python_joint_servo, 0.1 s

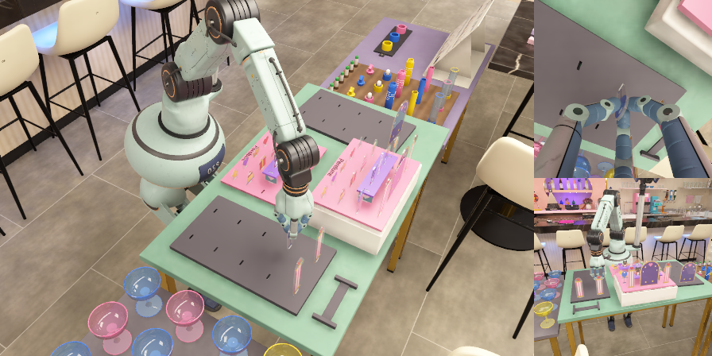R joints 27 26 94 6 51 -29, 449 -236 79, 1 0 -100, 100 -2 1, 7, tips 0 -12 147, 11 7 147, -8 6 148. Torso joints 190. Base. Camera 779 -956 1019, -35 63 -69, 87 50 1
arm.servo_j([0.472, 0.449, 1.635, 0.108, 0.888, -0.509])
arm.gripper.move(0.007)
arm.move_thumb(0.000, -0.012, 0.147)
arm.move_index(0.011, 0.007, 0.147)
arm.move_middle(-0.008, 0.006, 0.148)
torso.move(0.190)
base.move(0.000, 0.000, 0.000)

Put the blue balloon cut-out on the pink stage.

arm.servo_j([0.471, 0.449, 1.634, 0.107, 0.889, -0.508])
arm.gripper.move(0.000)
arm.move_thumb(0.000, 0.001, 0.140)
arm.move_index(-0.003, -0.002, 0.138)
arm.move_middle(0.006, -0.003, 0.137)
